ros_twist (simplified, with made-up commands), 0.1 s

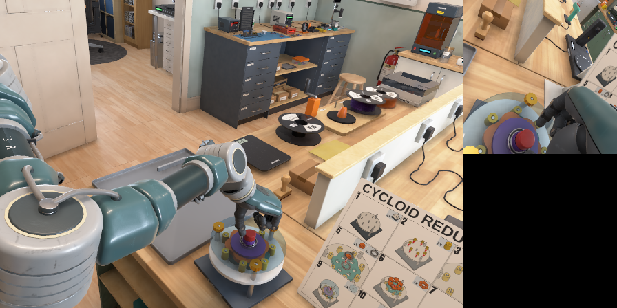R 425 -457 148, 0 0 -100, 94 -33 0, 20, tips 15 22 124, 15 72 126, 7 43 74, -10 40 66, -22 39 59. Base. Camera -46 -775 659, 65 56 -51, 70 -70 12

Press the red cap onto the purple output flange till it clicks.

twist: {linear: {x: 0.000, y: 0.000, z: 0.000}, angular: {x: 0.00, y: 0.00, z: 0.00}}
gripper: {position: 0.015}
thumb: {thumb_x: 0.000, thumb_y: 0.069, thumb_z: 0.010}
index: {index_x: 0.020, index_y: -0.029, index_z: 0.010}
middle: {middle_x: 0.000, middle_y: 0.000, middle_z: 0.000}
ring: {ring_x: 0.000, ring_y: 0.000, ring_z: 0.000}
little: {little_x: 0.000, little_y: 0.000, little_z: 0.000}
cmd_vel: {linear: {x: 0.000, y: 0.000}, angular: {z: 0.00}}
